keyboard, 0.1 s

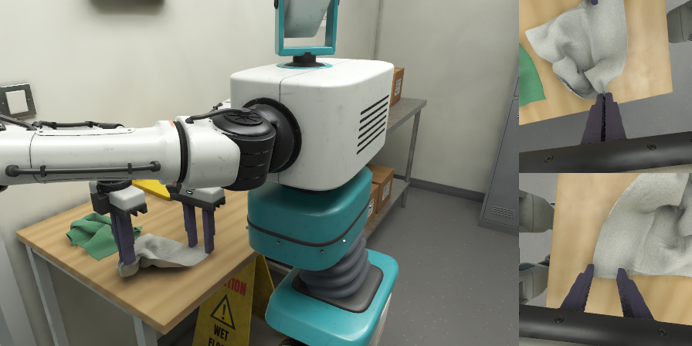R -148 511 774, 0 100 0, -86 0 52, 41. L -284 463 657, 0 100 0, 77 0 -64, 2. Base. Camera 536, 0 38 92, 100 1 0

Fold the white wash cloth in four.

R> f4 L> x1
